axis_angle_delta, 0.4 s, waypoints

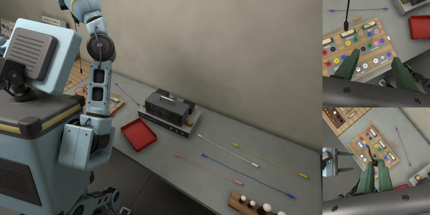R 489 2 616, 32 33 -89, 72 -70 -1, 9. L 410 138 358, 34 -47 -81, -82 -58 0, 60. Base. Camera -246 -595 864, 69 18 -70, 24 -97 -1

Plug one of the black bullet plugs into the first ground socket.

right position: -0.1 -0.1 0.0; rotation: 0.93 -0.36 0.10 0.1; gripper: 0.0
left position: -0.1 0.0 0.0
base: -1.3 3.6 1.9
